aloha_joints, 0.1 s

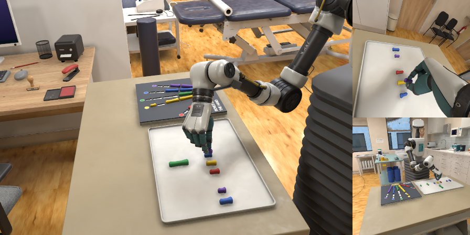R joints 26 5 103 32 -97 -20, 522 -162 862, -9 15 -98, 82 57 1, 0, tips 15 35 124, 16 56 126, 7 45 63, -10 43 56, -22 42 51. Torso joints 320. Base. Camera 957 502 1458, -39 -76 -52, -87 48 -6
[0.460, 0.081, 1.801, 0.559, -1.687, -0.343, 0.00, 0.015, 0.035, 0.124, 0.016, 0.056, 0.126, 0.007, 0.045, 0.063, -0.010, 0.043, 0.056, -0.022, 0.042, 0.051, 0.320, 0.000, 0.000, 0.000]

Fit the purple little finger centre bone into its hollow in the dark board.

[0.343, 0.204, 1.932, 0.497, -1.590, -0.057, 0.00, 0.016, 0.047, 0.120, 0.018, 0.044, 0.122, 0.007, 0.045, 0.063, -0.010, 0.043, 0.056, -0.021, 0.042, 0.051, 0.320, 0.000, 0.000, 0.000]
